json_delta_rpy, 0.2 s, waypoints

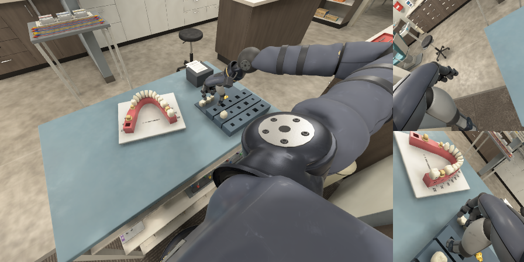R 363 -499 123, 0 0 -100, 99 10 0, 31, tips 15 15 124, 15 79 126, 6 43 74, -10 40 66, -21 39 59. L 460 240 310, 0 0 -100, -100 0 0, 96, tips 15 12 123, 21 -106 124, 4 -106 125, -13 -107 122, -28 -104 102. Base. Head -52 52. Camera 97 -59 567, 38 -48 -79, -78 -62 0

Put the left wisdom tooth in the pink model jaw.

{"right": {"position": {"x": -25.7, "y": -12.8, "z": -4.1}, "rotation": {"roll": -0.3, "pitch": 0.4, "yaw": -8.5}, "thumb": {"thumb_x": 0.1, "thumb_y": -0.4, "thumb_z": 0.0}, "index": {"index_x": 0.0, "index_y": 0.1, "index_z": 0.0}, "middle": {"middle_x": 0.0, "middle_y": 0.0, "middle_z": 0.1}, "ring": {"ring_x": 0.0, "ring_y": -0.1, "ring_z": 0.0}, "little": {"little_x": 0.3, "little_y": 0.0, "little_z": 0.0}}, "left": {"position": {"x": -0.1, "y": -0.1, "z": 0.1}, "rotation": {"roll": 0.0, "pitch": -0.1, "yaw": 0.0}}, "base": {"forward": 0.1, "left": 0.0, "turn_left": 0.0}}
